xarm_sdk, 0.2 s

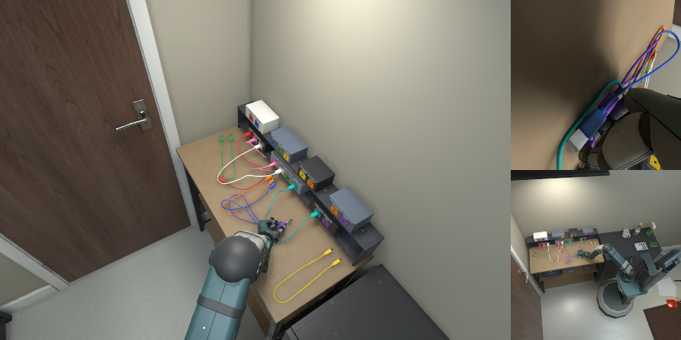R 460 -530 14, -1 -92 -39, 97 9 -23, 3, tips 15 34 124, 16 60 125, 6 44 67. Base. Camera 61 -142 977, 54 -35 -76, -52 -85 3
arm.set_servo_cartesian([460.1, -530.0, 14.0, -148.8, 63.1, 123.4])
arm.set_gripper_position(26)
arm.move_thumb(15.3, 34.0, 124.1)
arm.move_index(15.8, 60.1, 125.2)
arm.move_middle(6.4, 43.9, 67.1)
base.move(0.0, 0.0, 0.0)

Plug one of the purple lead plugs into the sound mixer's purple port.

arm.set_servo_cartesian([460.7, -531.1, 13.3, -144.5, 63.7, 128.1])
arm.set_gripper_position(2)
arm.move_thumb(16.0, 37.4, 123.7)
arm.move_index(16.3, 56.5, 124.4)
arm.move_middle(6.3, 43.9, 67.0)
